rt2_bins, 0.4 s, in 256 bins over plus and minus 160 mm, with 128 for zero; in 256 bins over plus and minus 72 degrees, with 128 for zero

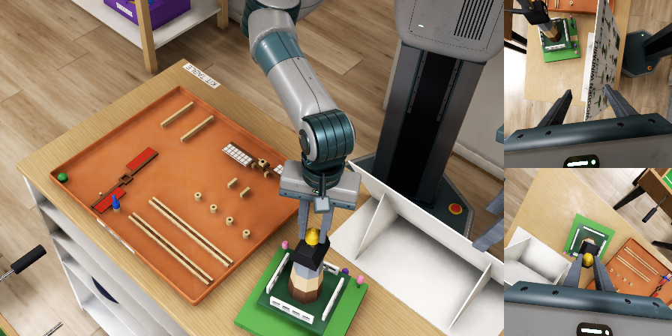R 767 -122 1092, 1 0 -100, 14 -99 0, 26. L 660 169 1131, -2 -22 -98, -99 12 0, 80. Base. Camera 1408 9 2042, -60 -24 -77, -38 93 1

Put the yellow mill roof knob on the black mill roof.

0 128 128 124 128 128 128 228 128 128 128 128 128 128 95 128 128 128
